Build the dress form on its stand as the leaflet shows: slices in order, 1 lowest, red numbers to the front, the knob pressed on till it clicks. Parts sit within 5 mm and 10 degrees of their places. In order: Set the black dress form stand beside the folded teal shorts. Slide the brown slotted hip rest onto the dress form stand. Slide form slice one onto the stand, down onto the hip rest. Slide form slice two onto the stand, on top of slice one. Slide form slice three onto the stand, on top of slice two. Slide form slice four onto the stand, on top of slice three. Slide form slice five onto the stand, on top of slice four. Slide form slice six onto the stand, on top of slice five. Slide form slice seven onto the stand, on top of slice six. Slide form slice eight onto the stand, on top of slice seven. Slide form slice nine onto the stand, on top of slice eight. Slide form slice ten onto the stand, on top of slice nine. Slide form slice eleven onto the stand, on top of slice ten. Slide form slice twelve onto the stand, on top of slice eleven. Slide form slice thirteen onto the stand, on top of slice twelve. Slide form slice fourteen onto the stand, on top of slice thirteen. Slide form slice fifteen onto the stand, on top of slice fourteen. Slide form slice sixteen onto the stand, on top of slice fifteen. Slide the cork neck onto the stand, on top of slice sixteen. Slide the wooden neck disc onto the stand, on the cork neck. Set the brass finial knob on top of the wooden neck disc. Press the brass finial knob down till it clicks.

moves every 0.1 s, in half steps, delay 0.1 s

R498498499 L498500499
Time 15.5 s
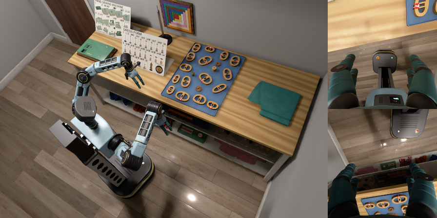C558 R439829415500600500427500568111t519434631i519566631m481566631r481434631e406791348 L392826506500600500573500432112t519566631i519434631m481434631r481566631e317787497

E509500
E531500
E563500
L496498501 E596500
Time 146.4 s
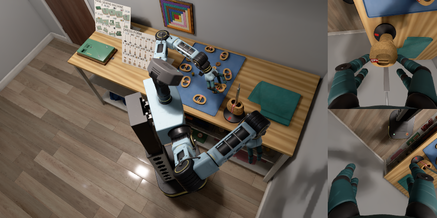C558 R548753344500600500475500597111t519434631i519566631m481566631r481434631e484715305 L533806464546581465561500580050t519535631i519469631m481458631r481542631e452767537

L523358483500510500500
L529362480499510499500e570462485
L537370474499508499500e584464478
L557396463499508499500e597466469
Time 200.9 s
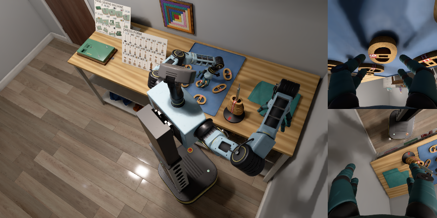C558 R581753376500600500441500581111t519434631i519566631m481566631r481434631e536715316 L508866519441581495508500400072t518544631i519456632m481456631r481545631e471788511

hold
hold
hold
Lt500492500i500508499
Li500513499
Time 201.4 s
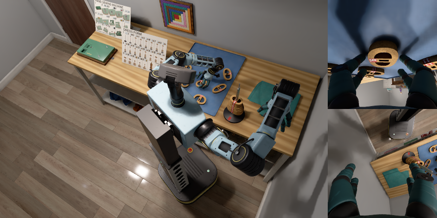C558 R581753376500600500441500581111t519434631i519566631m481566631r481434631e536715316 L508868520442581495508500400072t518544631i519456632m481456631r481545631e472789511

hold
Li500507500
Lt501496500i500508500
Lt501494500i500512500
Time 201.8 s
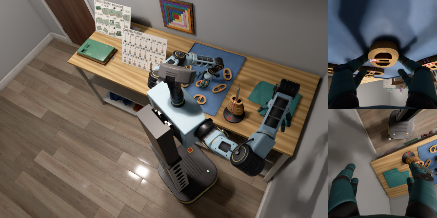C558 R581753376500600500441500581111t519434631i519566631m481566631r481434631e536715316 L508868520442581495508500400057t518538631i519465631m481456631r481545631e472789511

Lt501492500i500515499
Lt500490499i500517498
Lt500488499i500519497
Lt499486498
hold
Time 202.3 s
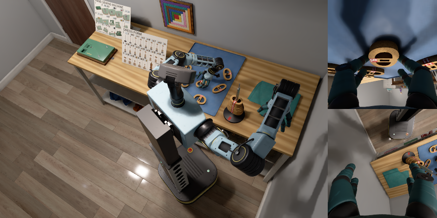C558 R581753376500600500441500581111t519434631i519566631m481566631r481434631e536715316 L508868520442581495508500400055t519538631i519467632m481456631r481545631e472789511

hold
L497474499
L499448498500498500500
L504414489500488500500
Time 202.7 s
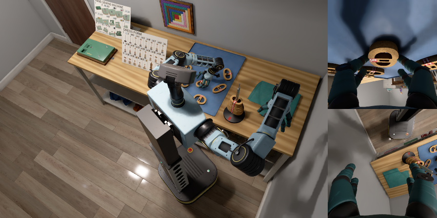C558 R581753376500600500441500581111t519434631i519566631m481566631r481434631e536715316 L508867519442581495508500400054t518537631i519466632m481456631r481545631e472789511

L514392478500474500500e491452522
L525380461501454502500e500438518
L538376446501436502500e509432513
L544376436499424503500e510430511
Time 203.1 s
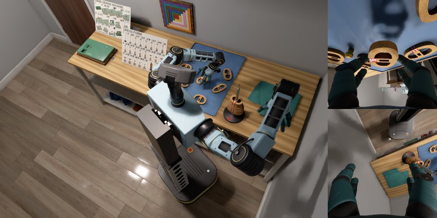C558 R581753376500600500441500581111t519434631i519566631m481566631r481434631e536715316 L510852517443582489519500402054t518537631i519466632m481456631r481545631e469782515

L549376432498418501500e501434511
L548376430498416501500e490442512
L550376429498414501500
L547374428498414501500
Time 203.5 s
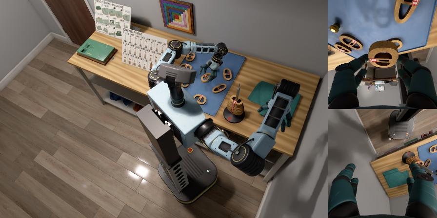C558 R581753376500600500441500581111t519434631i519566631m481566631r481434631e536715316 L518833506453582467558501419054t518537631i519466632m481456631r481545631e469771517

L549374427498414501500
L549376427497414499500
L548376425496414500500
L546376426496414500500
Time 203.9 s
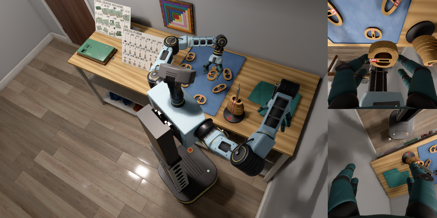C558 R581753376500600500441500581111t519434631i519566631m481566631r481434631e536715316 L526813494473582450589501454054t518537631i519466632m481456631r481545631e465764519

L545374424496414500500
L547374423497414499500
L547376423497414499500
L552380419497414499500
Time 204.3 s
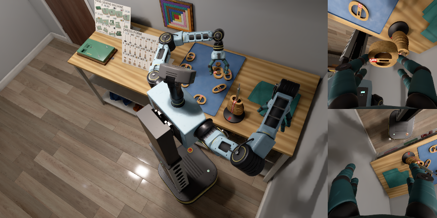C558 R581753376500600500441500581111t519434631i519566631m481566631r481434631e536715316 L535794482499582443600500499054t518537631i519466632m481456631r481545631e459758520

L555388413497416499500
L563412405497422499500
L568438398496430497500
L571468394496440497500
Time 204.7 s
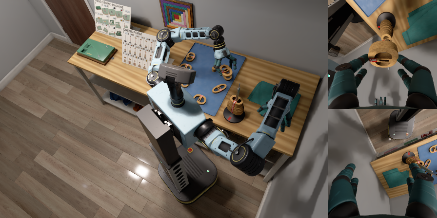C558 R581752376500600500441500581111t519434631i519566631m481566631r481434631e536715316 L544776469524582449590500543054t518537631i519466632m481456631r481545631e460749519

L569490395496450497500
L559500411496462497500e557458461
L544504432499472498500
L526502458499482498500
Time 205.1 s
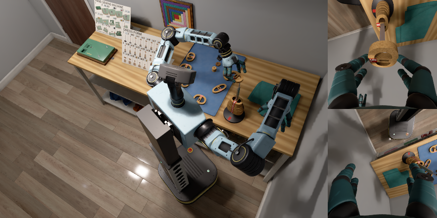C558 R581753376500600500441500581111t519434631i519566631m481566631r481434631e536715316 L556773454539582457574500568054t518537631i519466632m481456631r481545631e468741513

hold
hold
hold
hold
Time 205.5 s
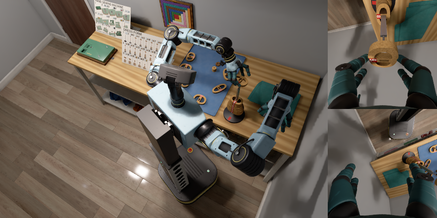C558 R581753376500600500441500581111t519434631i519566631m481566631r481434631e536715316 L560773448542581460568500573054t518537631i519466632m481456631r481545631e472738511

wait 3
L496498500
hold
hold
L496516500
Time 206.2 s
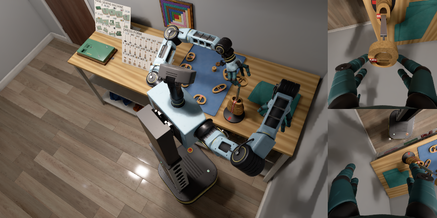C558 R581753376500600500441500581111t519434631i519566631m481566631r481434631e536715316 L560773448543581460568500573054t518537631i519466632m481456631r481545631e472738511

L496536500498502501500
L496554500
L496562500
L496566500
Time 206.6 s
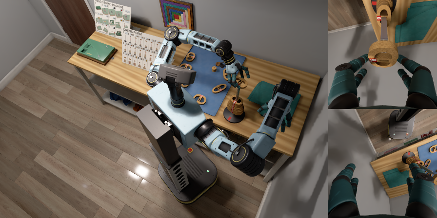C558 R581753376500600500441500581111t519434631i519566631m481566631r481434631e536715316 L560779448542581459569501573054t518537631i519466632m481456631r481545631e472740511

L496564500
L497554499
L497544499
L498536501
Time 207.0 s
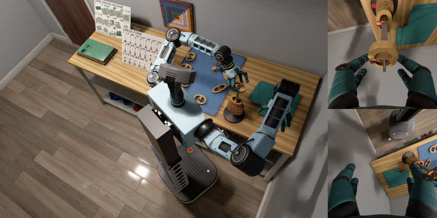C558 R581753376500600500441500581111t519434631i519566631m481566631r481434631e536715316 L560789448542581459569501572054t518537631i519466632m481456631r481545631e472744513

L496536502
L496548502
L496564500
L497582499
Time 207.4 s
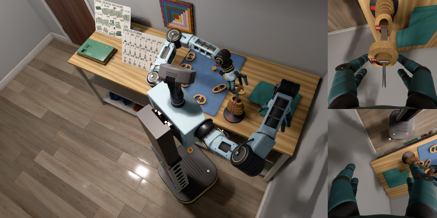C558 R581753376500600500441500581111t519434631i519566631m481566631r481434631e536715316 L560796448542581459569501572054t518537631i519466632m481456631r481545631e473746513

L497596499
L498600501500500500500
L496596500
L496580500e513528498
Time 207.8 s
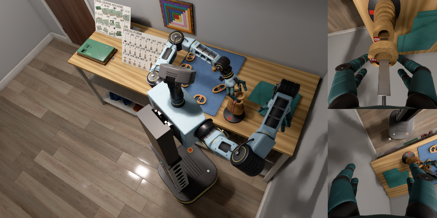C558 R581753376500600500441500581111t519434631i519566631m481566631r481434631e536715316 L560811448541581459569501572054t518537631i519466632m481456631r481545631e474752514

L496560500
L496536500
hold
hold
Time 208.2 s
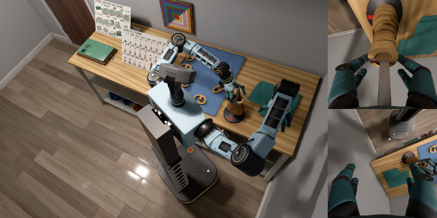C558 R581753376500600500441500581111t519434631i519566631m481566631r481434631e536715316 L560820448542581459569501572054t518537631i519466632m481456631r481545631e476756514

hold
hold
Lt500499500i500502499
L496496502i500501500
Lt500501500i500499500m500499500r500501500
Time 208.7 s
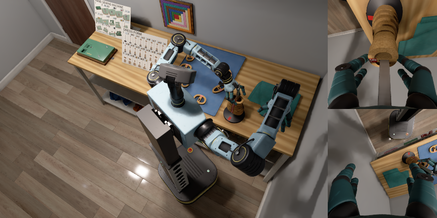C558 R581753376500600500441500581111t519434631i519566631m481566631r481434631e536715316 L560821448542581459569501572056t518537631i519465632m481456631r481545631e476756514

L494494505t500503500i500498500m500496500r500504500
L477488518t500505500i500496500m500494500r500506500
L459480535t500508500i500488499m500497500r500503500
L436472560500498500500t500506500i500491499m500502500r500498500
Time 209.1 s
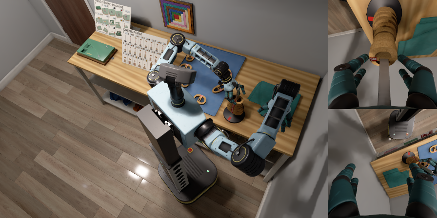C558 R581753376500600500441500581111t519434631i519566631m481566631r481434631e536715316 L558820450542581459569501573063t518541631i519462632m481452631r481548631e475756514

L418468582500496500500t500503500m500503500
L411474601500488500500
L411486615500476500500
L420506624501464502500e362506518
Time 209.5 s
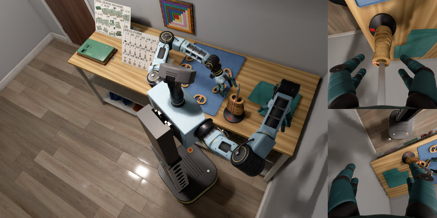C558 R581753376500600500441500581111t519434631i519566631m481566631r481434631e536715316 L546815463544581461566501575075t518546631i519454631m481454631r481546631e459755520

L429524628501452502500
L437534631501446502500
L442538633500442500500
L443540635500442500500i500501500
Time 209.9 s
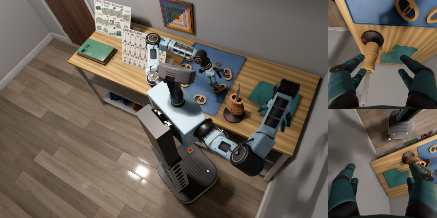C558 R581753376500600500441500581111t519434631i519566631m481566631r481434631e536715316 L535819484552581473545501589075t518546631i519454631m481454631r481546631e438757522

L443542635501440502500
L443542635501440502500
L443542635503440501500
L443540635503440501500
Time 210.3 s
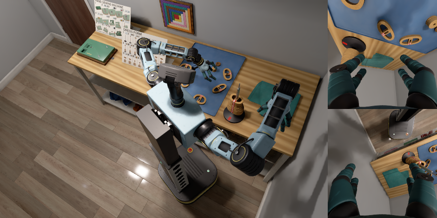C558 R581752376500600500441500581111t519434631i519566631m481566631r481434631e536715316 L527825506558581491514502599075t518546631i519455631m481454631r481546631e422762520

L443542635503440501500
L446540635503440501500
L446542635503438501500
L444542636503438501500
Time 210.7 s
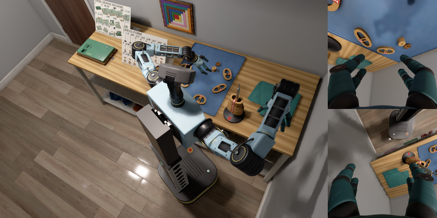C558 R581752376500600500441500581111t519434631i519566631m481566631r481434631e536715316 L518832527558581510482501598075t518546631i519455631m481454631r481546631e414765516

L444540636502438499500
L444540636502440499500
L446540635502440499500
L446540635501440502500e527498514
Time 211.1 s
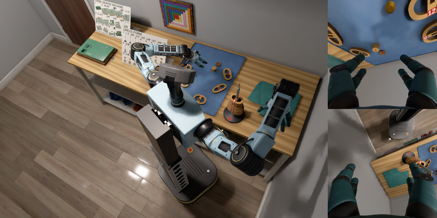C558 R581752376500600500441500581111t519434631i519566631m481566631r481434631e536715316 L510838549551581528451501587075t518546631i519455631m481454631r481546631e412766515

L448540635501440502500e536496518
L448538635503438501500e547498519
L448538635503440501500
L451542627503442501500
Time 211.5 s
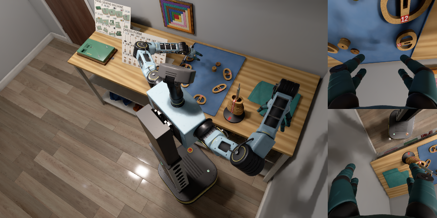C558 R581753376500600500441500581111t519434631i519566631m481566631r481434631e536715316 L501845571539581543425501567075t518546631i519455631m481454631r481546631e417766518

L453548614503448501500
L464548586503458501500
L475544559503470501500
L485530532
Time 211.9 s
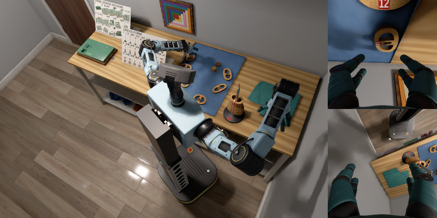C558 R581752376500600500441500581111t519434631i519566631m481566631r481434631e536715316 L494853589526581552410500544075t518546631i519455631m481454631r481546631e426768520

L492516515
hold
hold
hold
